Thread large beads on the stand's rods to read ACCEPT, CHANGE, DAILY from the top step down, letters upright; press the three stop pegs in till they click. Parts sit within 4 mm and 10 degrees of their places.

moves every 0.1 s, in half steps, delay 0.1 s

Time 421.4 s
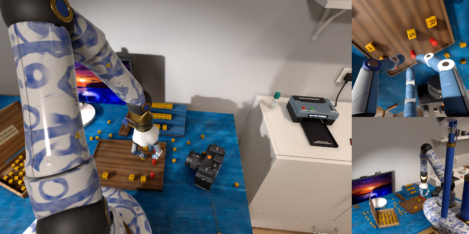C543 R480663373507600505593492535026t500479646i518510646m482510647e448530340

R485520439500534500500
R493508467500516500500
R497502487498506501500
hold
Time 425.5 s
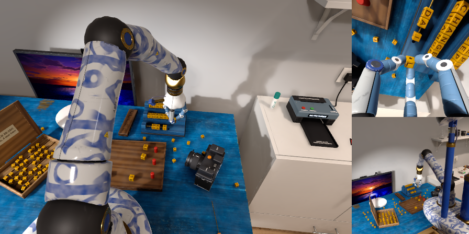C543 R504657419501600508523492597018t500483646i515509646m486508646e468548358

hold
R500504500
R498510501501502502500
R494522502500506500500
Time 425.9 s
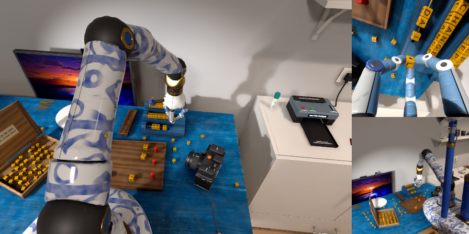C543 R504657419501600508523492597018t500483646i515509646m486508647e468548358

R493534504500510500500
R491542505502510499500
R493544504502510499500
R496536501
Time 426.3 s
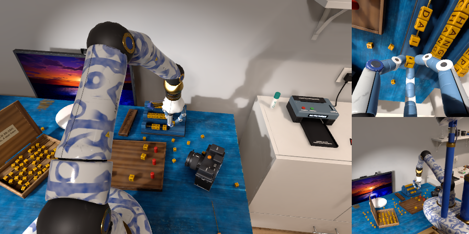C543 R503664420502600509529491595018t500483646i515509646m486508647e467552361

R498524501500502500500
R496512501
R490502501
R484498500
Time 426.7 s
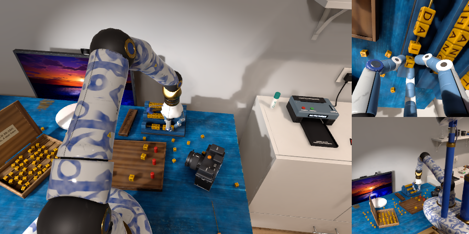C543 R502670421502600509532491594018t500483646i515509646m486508647e467556363

R483498502
R483500502
R480500501e482500500
R480498501
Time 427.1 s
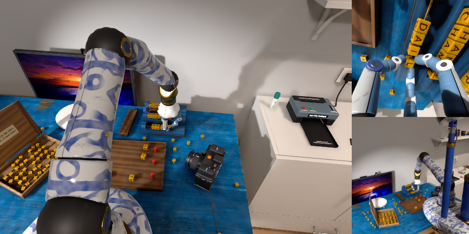C543 R498670421502600509532491594018t500483646i515509646m486508647e465555362

R480500501
R487500500
R493498501
R497498500
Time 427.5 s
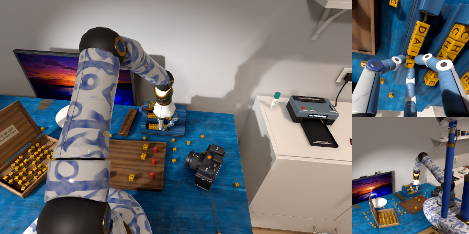C543 R494670422502600509532491594018t500483646i515509646m486508647e462555362

hold
hold
R500500500i497497498m503499498
Rt500501500i499499500m501500500
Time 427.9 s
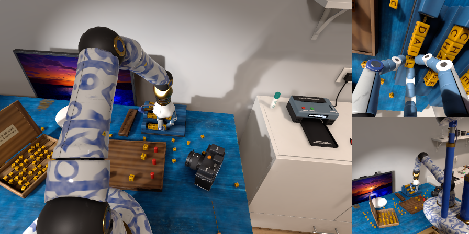C543 R494670422502600509532491594018t500483646i515509646m486508647e462555362

Rt500499500i501500500m499500500
Rt500498500i501501500m499501500
Rt500498500i501501500m498501500
Rt500498500i501501500
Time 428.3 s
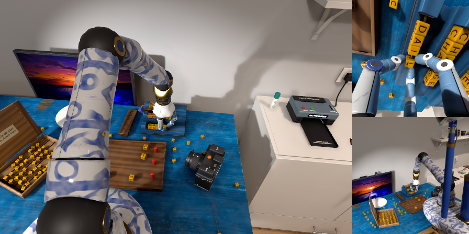C543 R494670422502600509532491594021t500481647i517509647m485508647e462555362

Rt500499500i501501500m498501500
Rm498501500
R500498500
R500490500
R499476498500502500500
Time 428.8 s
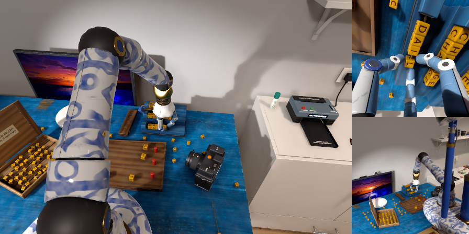C543 R494670422502600509532491594025t500480647i518510647m483510647e462555362

R497452490500508500500
R490432477498516501500t500499500
R477438449498536501500
R463458421497558500500
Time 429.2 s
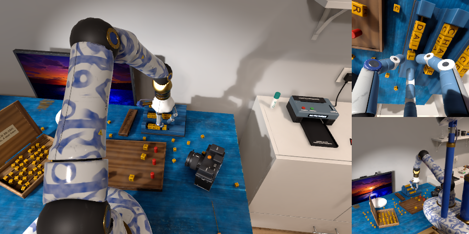C543 R492660419502600509538491592025t500480647i518511647m482510647e459548358

R455478402496572501500
R451494391496578501500
R450508387497582500500e435468453
R450520387497582500500e435480458
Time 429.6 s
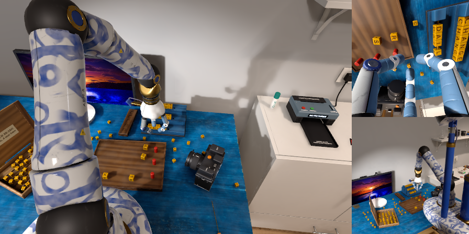C543 R483654399504600506578493562026t500479647i518511647m482510647e448536346

R450538387499582498500e444492469
R452550389497582497500e455500481
R455548396497574497500e460504487
R460538410500564497500
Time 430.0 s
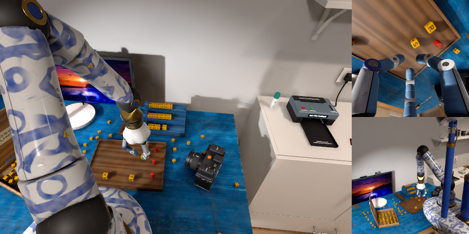C543 R472662374507600502600493504026t500479647i518511647m482510647e436533339

R473522438500544497500
R488506468499522498500
R495500488497508500500
R497500497498502501500
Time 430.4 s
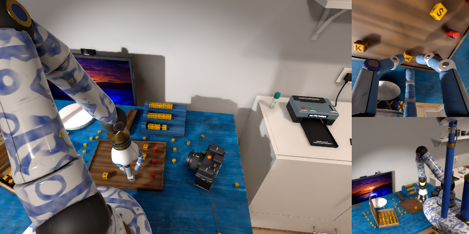C543 R466668360509600499595491469026t500479647i518511647m482510647e431533337

hold
R503500500500500500500
hold
R500504500
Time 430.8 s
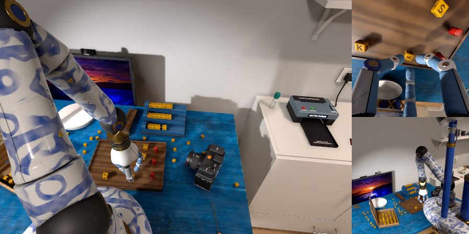C543 R466668359509600499594491468026t500479647i518511647m482510647e431533337

R498512501
R498522501500498500500
R500528500
R500524500
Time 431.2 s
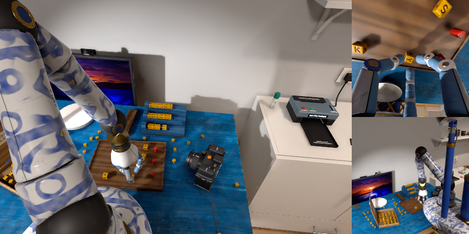C543 R465670359509600499595491469026t500479647i518511647m482510647e432535339

R500514500
R499506498
hold
hold
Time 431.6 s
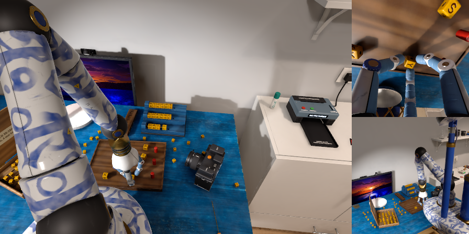C543 R465674359509600499595491469026t500479647i518511647m482510647e435537343

Rt500503500i498498500m504498499
Rt500505500i496497500m506497499
Rt500505500
Rt500505500i495498500m505497500
Rt500502499i496498498m504498498
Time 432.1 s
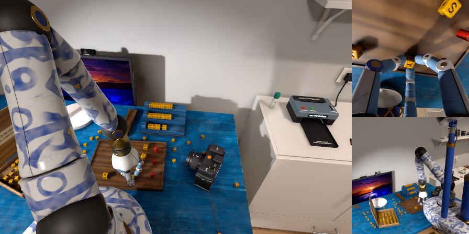C543 R465674359509600499595491469019t500482647i516509647m486508647e435537343

Rt500503498i494497497m505497497
R501498502
R501492502i495497497
R500480500m504498498
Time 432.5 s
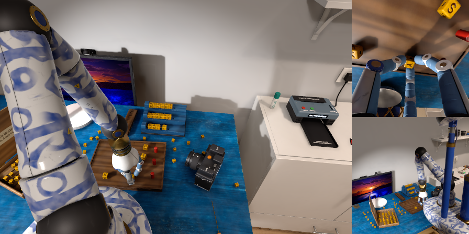C543 R465674359509600499595491469018t500483647i515509647m486508647e435536343

R503456503500498500500
R506434510500492500500
R518424530498476501500
R533430554497458503500
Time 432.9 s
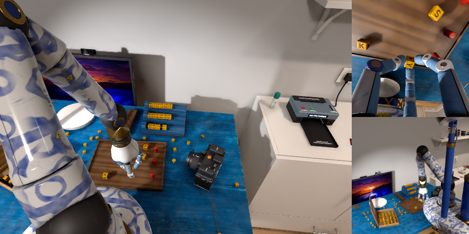C543 R466663361508600500596492474018t500483647i515508646m486508647e431532335

R550452576497442503500
R560476591500430503500
R562492597500424503500
R562500597501422502500
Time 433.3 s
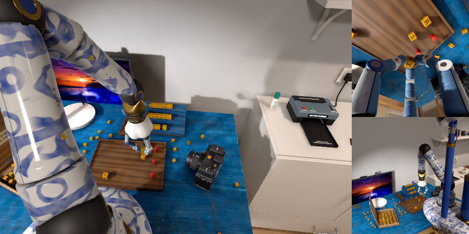C543 R478654379506600502598494521018t500483647i515508646m486508647e438529335

R559502597503424503500e558530553
R559502597504424502500
R561506595503424500500
R561510595504424499500
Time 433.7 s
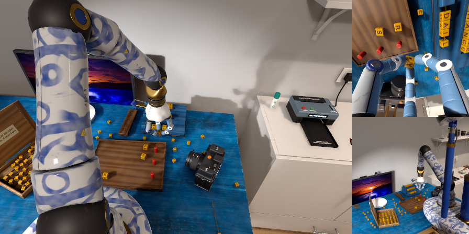C543 R491654400503600505569494572018t500483647i515508646m486508647e451536347

R554514588506430500500
R545514574506442500500
R529510549506462500500
R514506525504480499500
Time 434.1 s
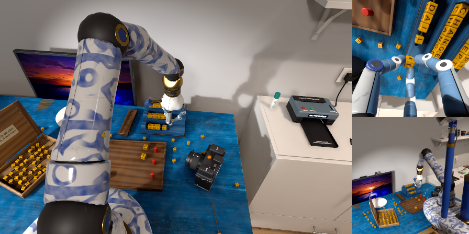C543 R503657418501600508528492596018t500483647i515508646m486508647e466546357

R505502509
Ri496497498m505499498
hold
hold
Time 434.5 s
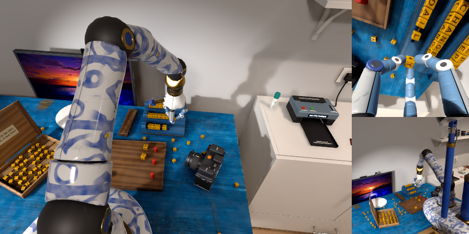C543 R504657420501600509523491597018t500483647i516508646m486508647e468548358

R498502501
R497508503
R494522502500504500500
R494536502500506497500
